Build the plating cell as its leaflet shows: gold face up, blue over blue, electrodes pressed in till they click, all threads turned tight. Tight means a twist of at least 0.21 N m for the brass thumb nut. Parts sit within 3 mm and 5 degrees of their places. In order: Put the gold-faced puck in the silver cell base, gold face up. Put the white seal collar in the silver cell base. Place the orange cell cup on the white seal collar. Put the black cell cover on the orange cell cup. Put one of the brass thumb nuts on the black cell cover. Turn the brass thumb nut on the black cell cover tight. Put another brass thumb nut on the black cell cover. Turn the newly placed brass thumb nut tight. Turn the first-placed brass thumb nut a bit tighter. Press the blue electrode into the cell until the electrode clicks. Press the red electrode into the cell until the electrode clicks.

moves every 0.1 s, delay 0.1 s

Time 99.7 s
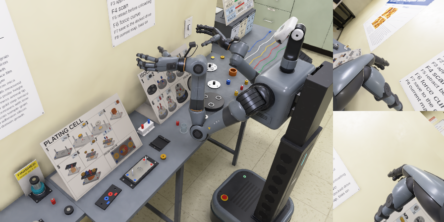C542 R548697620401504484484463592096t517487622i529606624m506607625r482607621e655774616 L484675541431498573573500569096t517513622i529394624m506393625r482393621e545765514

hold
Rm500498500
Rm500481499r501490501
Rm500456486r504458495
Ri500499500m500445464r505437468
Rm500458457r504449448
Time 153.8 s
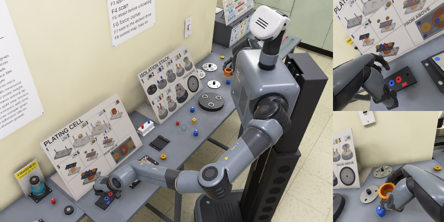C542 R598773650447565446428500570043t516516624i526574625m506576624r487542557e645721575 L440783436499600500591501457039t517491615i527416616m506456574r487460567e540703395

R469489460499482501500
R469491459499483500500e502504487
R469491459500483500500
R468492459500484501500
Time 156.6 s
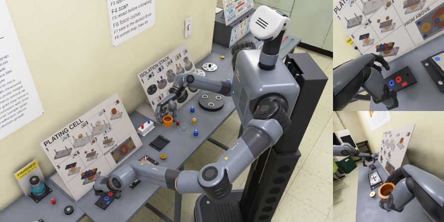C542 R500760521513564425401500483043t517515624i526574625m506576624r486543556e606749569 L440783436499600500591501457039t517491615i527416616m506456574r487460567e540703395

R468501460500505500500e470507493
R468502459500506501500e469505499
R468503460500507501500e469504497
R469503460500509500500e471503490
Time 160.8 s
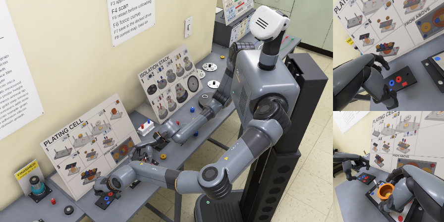C542 R473780474481564425403501525058t517509624i527584625m506584625r487540566e575751562 L440783436499600500591501457039t517491615i527416616m506456574r487460567e540703395

R505478519e502496522
R505478518e502496521
R504483514
R503490509
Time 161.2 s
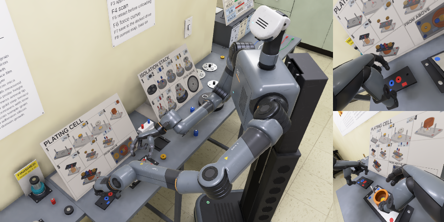C542 R475771482481564425403500525058t517509624i527584625m506584625r487540566e576750570 L440783436499600500590501457039t517491615i527416616m506456574r487460567e540703395

R501495504
hold
hold
hold
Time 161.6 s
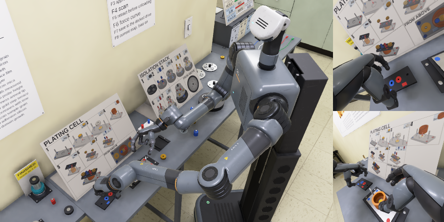C542 R475769484481564425403501525058t517509624i527584625m506584625r487540566e576749571 L440783436499600500591501457039t517491615i527416616m506456574r487460567e540703395

hold
Rt500498500i500502500m500496499
Rt500492501i501509501m500480490
Rt500484500i501515500m500465472
Rt500481498i501517499m500467457
Rt500486497i501512498m500481466
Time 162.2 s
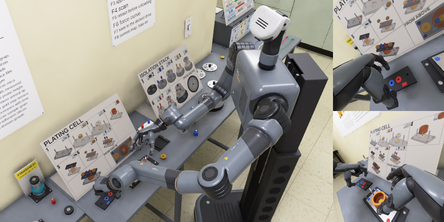C542 R475769484481564425403501525063t516494624i528599625m506549597r487540566e576749571 L440783436499600500591501457039t517491615i527416616m506456574r487460567e540703395

hold
Rm500498493
Rm500500495
hold
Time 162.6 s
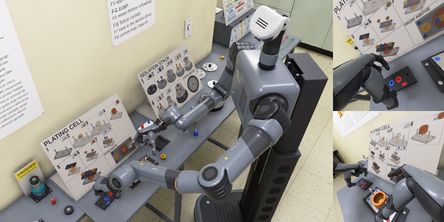C542 R475769484481564425403501525071t516487622i529605624m506543577r487540566e576749571 L440783436499600500591501457039t517491615i527416616m506456574r487460567e540703395

hold
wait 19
R501494501t501509502i500498501 L499505501
R502488503500501500500t500514502i499493501 L498511502
R508482512500503500500t500516498i499489501 L498516501500500499500
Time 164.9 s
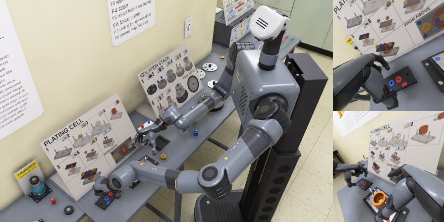C542 R475768484481564425403501525066t517492623i529604624m506544575r487540566e576749572 L440785436500600500591501458039t517491615i527416616m506456574r487460567e540704397

R515479522501505500500t500513494i499488500 L499518500
R522481532501507500500t500511488i499488495 L500513501
R528486539501509499500t500512487i499488489e537494518 L501506500
R531491541503512499500t500511490i499488485e543493515
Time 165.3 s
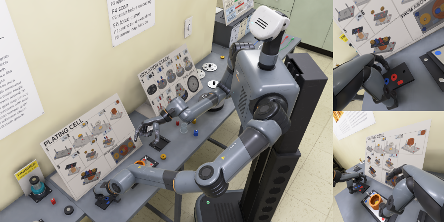C542 R482759495475565428406500534039t517510615i527587622m506544575r487540566e588748578 L439791437500600501590500457038t517491615i527417616m506456574r487460567e539707399

R532495541504514498500t500503495i499490489 L500502500
R531500539504516497500t500502498i500497494
R530503537504517496500t500501500i500497499
R529505535505517496500t500502500i500498500 Lt500500501
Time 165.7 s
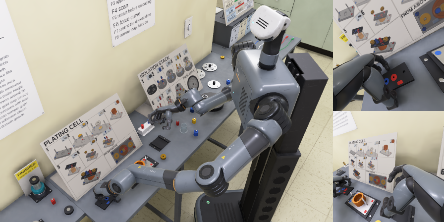C542 R496758513462569439415501553027t517517608i527576609m506544575r487540566e609744579 L439791437500600501591500457039t517491614i527417616m506456574r487460567e539707400

R527507533505517496500t501504499i500496499m500500498r500500499e537488493
R525508531505517495500t500500499i500499500m500500499r500500501 Lt499500501
R524509530505517494500t500503499i500497499m500500499r500500499
R523510529504517494500t500499501i500501501m500500501r500500501
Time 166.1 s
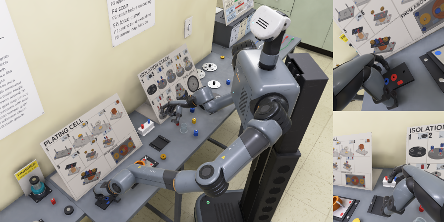C542 R507760528453576455432502573023t517520607i526573609m506544574r487540566e625739575 L439790437501600500591500457039t517491615i527416616m506456574r487460567e539707400

R523510529504517494500t500499501
R522510530504518494500e520490489
R521510531503518494500e517491490
R521510532503517493500e516491489
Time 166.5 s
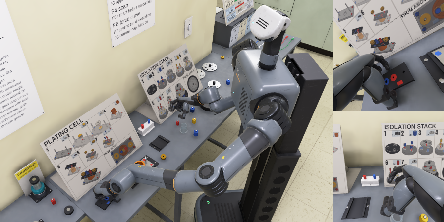C542 R517765542451582472453503588023t517519608i526574609m506544575r487540567e634734570 L439790437501600500591500457039t517491615i527416616m506456574r487460567e538707400

R522510533503517493500e514492488
R522510534503517493500e513493489 Lt500499500
R522510536502517492500e511493489
R522509539501517492500e509493489
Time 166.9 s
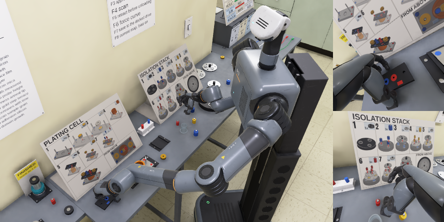C542 R527769558454588487477503597024t517519608i526574609m506544575r487540567e640730566 L439790437501600500591500458039t517491615i527416616m506456574r487460567e539707400

R522509542501517492500e508494490 Li500501500
R523508544501516492500e507495492
R523507545501515492500e506496494
R522506546500514493500e504497496
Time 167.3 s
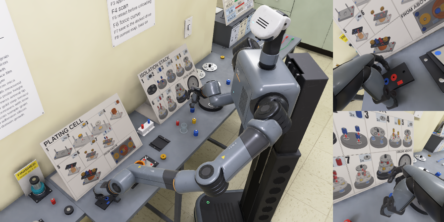C542 R537773577463593498502503600024t517519608i526574609m506544575r487540567e644727563 L439791437501600500591500458038t517491615i527416616m506456574r487460567e539707400

R522505546500513493500e502498498
R522504546500511493500e501499500
R521503547500510494500e501499503 Lt500500501
R521502548499509494500e500499506
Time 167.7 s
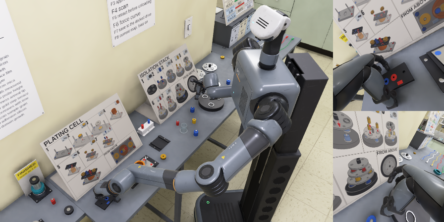C542 R547775598472596503520503598024t517519608i526574609m506544575r487540567e645726563 L439791437501600500591500457038t517491615i527417616m506456574r487460567e539707400

R521502548499507494500e500498508
R520501548500506495500e500497510
R520499548500505496500e500497512
R520499548500504496500e500496514
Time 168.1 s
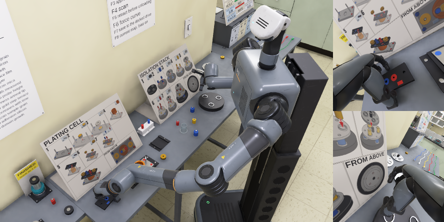C542 R557776619480598504530502595024t517519608i526574609m506544575r487540567e645725567 L439790437501600500591500457038t517491615i527417616m506456574r487460567e538707400

R521498547500503495500e500494516
R521497548499501496500e497499511 Lt500501500
R521497548499500496500e494504506
R521497547500499496500e495500511
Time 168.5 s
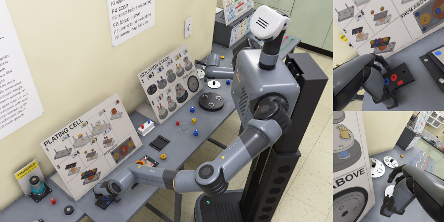C542 R566775641486599502533502594024t517519608i526574609m506544575r487540567e644724572 L439790437501600500591500457038t517491615i527417616m506456574r487460567e538707400

R520497547500498497500e497495516
R521497548500497497500e494500513 Li500499500
R521496548500495497500e494499514
R521496547500494497500
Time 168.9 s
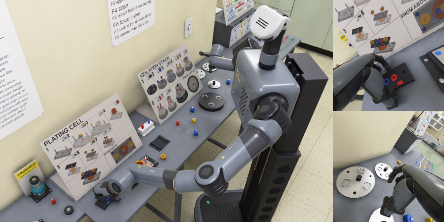C542 R576774662491600501530502595024t517519608i526574609m506544575r487540567e641723579 L439790437501600500591500457039t517491615i527417616m506456574r487460567e538707400

R522496547501493497500
R522496547501491498500
R522496547501490498500e492494518
R523498547501489498500e489495519
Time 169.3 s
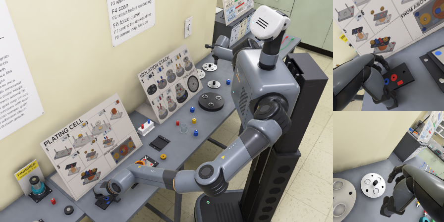C542 R586772683495600500518501598024t517519608i526574609m506544575r487540567e639719588 L439790437501600500590500457039t517491615i527416616m506456574r487460567e538707400

R522501547501487498500
R522504546501485497500
R522507544501484498500
R519513538501483498500 Lt501500500
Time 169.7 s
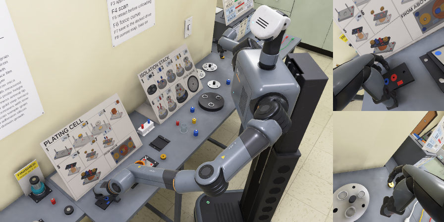C542 R597773707498600499494501600024t517519608i526574609m506544575r487540567e633712600 L439790437501600500591500457039t517491615i527416616m506456574r487460567e538707400

R515519530501482498500
R511519521502484498500
R508516513502487499500
R504513507501491499500
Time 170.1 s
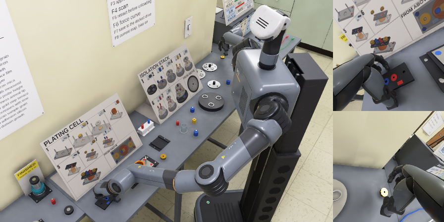C542 R602780716500600499473501596024t517519608i526574609m506544575r487540567e623710608 L439791437500600500590500457039t517491615i527416616m506456574r487460567e539707400

R501509503501495499500 Li500501500
hold
R501501500
R501500500500500500500
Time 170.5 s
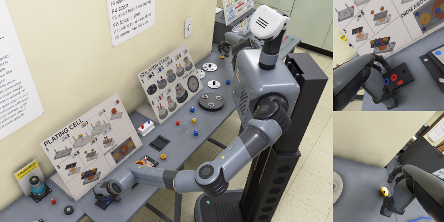C542 R603783718501600501467500594024t517519608i526574609m506544575r487540567e620710610 L439791437500600500590500457038t517491615i527417616m506456574r487460567e539707400

hold
hold
L500504500t500497496i500503496
L500505500499500499500t500495493i500505493
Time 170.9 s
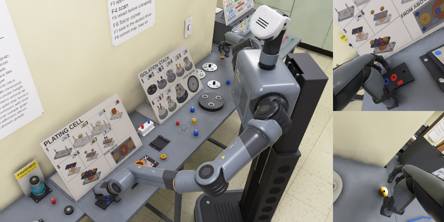C542 R603783718500600500467500594024t517519608i526574609m506544575r487540567e620710610 L439791437500600500590500457038t517491615i527417616m506456574r487460567e538707400

L500506499t500495494
L499505500500500500500t500495496i500502498
L500504500t500496501i500504501r500500499
R500500499 L501504500t500492501i499509500m500500497r500500497
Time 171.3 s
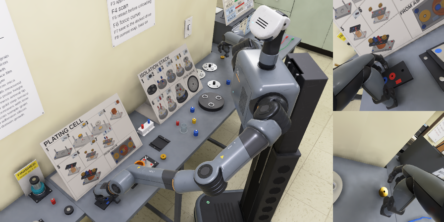C542 R603783718501600500467500594024t517519608i526574609m506544575r487540567e620710610 L439792437501600500590499457031t517486608i527420609m506456574r487460567e538708401

L501505500t501488500i499514498
Lt501487499m500500497r500500497
Lt502486498i499513496m500500497r500500497
Lm500500497r500500497
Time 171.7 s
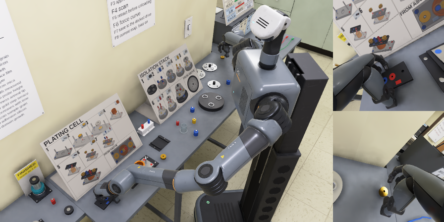C542 R603783718501600500467500594024t517519608i526574609m506544575r487540567e620710610 L439792437501600500591499457030t516486609i527422610m506456571r487460563e538708401

Lm500500497r500500497
hold
Lm500500497r500499497
hold
L501504499
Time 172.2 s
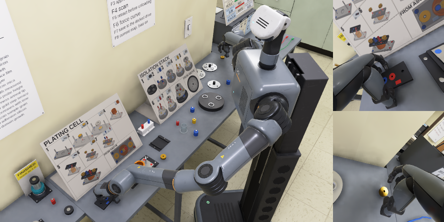C542 R603783718500600500467500594024t517519608i526574609m506544575r487540567e620710610 L439792437501600500591499457030t516486609i527422610m506456566r487459558e538708401

L501500499m500500497r500499498
L501493499
L500479499e501487489
L501467503e501481486
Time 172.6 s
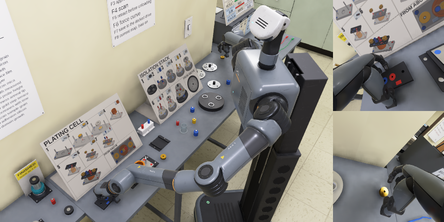C542 R603783718501600500467500594024t517519608i526574609m506544575r487540567e620710610 L439788437501600500591499457029t516485610i527423610m506456563r487458556e538705399

L506463513499501499500
L512464525499502498500
L518470532498503497500
L523477535498503497500
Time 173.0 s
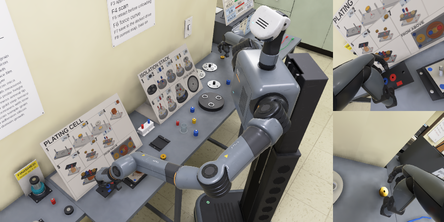C542 R603783718501600500467500594024t517519608i526574609m506544575r487540567e620710610 L444773446503600498589496455029t516485610i527423610m506456563r487458556e539698394

L528484536499502497500
L531489535499502497500
L535495533498502497500
L536499531498502497500e501500499
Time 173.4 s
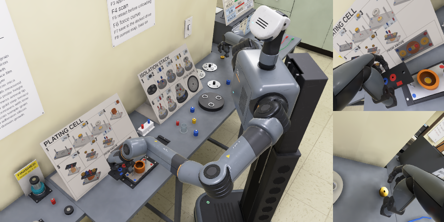C542 R603783718501600500467500594024t517519608i526574609m506544575r487540567e620710610 L460768463508600494587491452029t516485610i527423610m506456563r487458556e541698392

L533501528499502497500
L528502523499502498500
L519506514
L509506506500501499500t504487497i499511498m500499500r500499500
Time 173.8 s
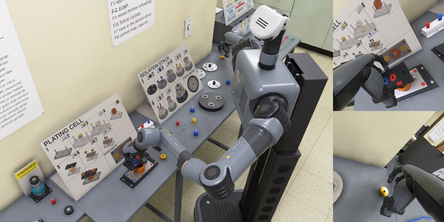C542 R603783718501600500467500594024t517519608i526574609m506544575r487540567e620710610 L470769471509599493586488451029t516485610i527423610m506456563r487458556e541700392

L504504502
hold
L500500500
hold
hold
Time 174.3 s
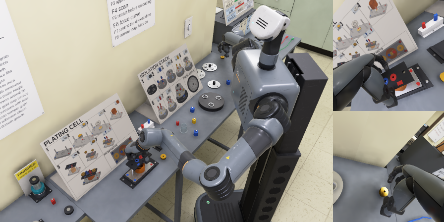C542 R603783718501600500467500594024t517519608i526574609m506544575r487540567e620710610 L471770471510599493586488450030t517485610i527423610m506455563r486457556e541700392

L499501499
L499502499
L500504499
L500506500
L500508500
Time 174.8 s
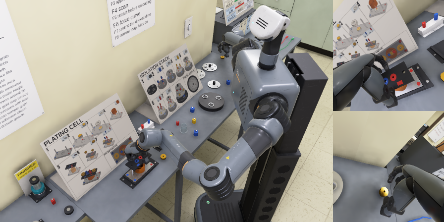C542 R603783718501600500467500594024t517519608i526574609m506544575r487540567e620710610 L471772471510599493586488450030t517485610i527423610m506455563r486457556e541701393

L500509500500500501500
L500508499
L500507499
L500505500
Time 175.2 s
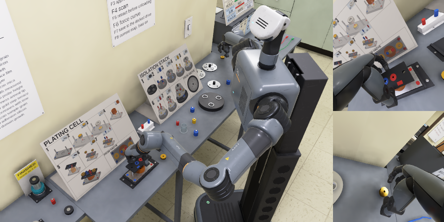C542 R603783718501600500467500594024t517519608i526574609m506544575r487540567e620710610 L470775471509599493586488450030t518485610i527423610m506455563r486457556e542703393

L500503500
hold
hold
hold
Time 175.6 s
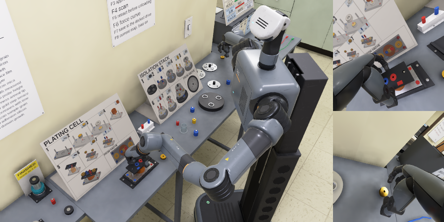C542 R603783718501600500467500594024t517519608i526574609m506544575r487540567e620710610 L470777471509599493586488450030t518485610i527423610m506455563r486457556e542703394

L501503500t502486496
L501507500
L500507500
L500505500
L500503500
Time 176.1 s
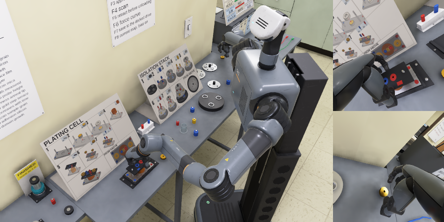C542 R603783718501600500467500594024t517519608i526574609m506544575r487540567e620710610 L471779471509599493586488450030t517485610i527423610m506455563r486457556e542705394

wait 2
Lt501493499i499506499
Lt501500500i500501500
Lt500501502i500499502
Lt500501502i500498503
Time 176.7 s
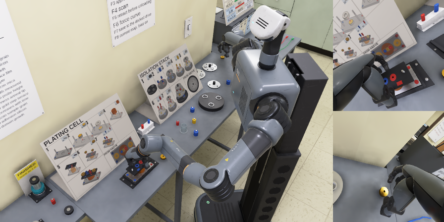C542 R603783718501600500467500594024t517519608i526574609m506544575r487540567e620710610 L471779471509599493586488450031t517486610i527423610m506455563r486457556e542705394

Lt500502503i500498504
Lt500502505i500498504
Lt500502504
Lt500501503
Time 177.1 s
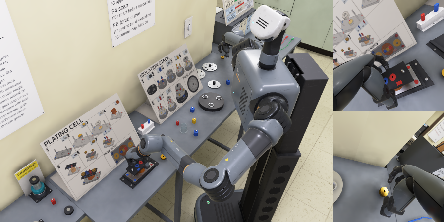C542 R603783718501600500467500594024t517519608i526574609m506544575r487540567e620710610 L471780471509599493586488450035t517489614i527420615m506455563r486457556e542705394

L500497500
L500492500
L500484500t500499499i500499500m500500501
L500477499t500500499i500498500m500501505r500501505
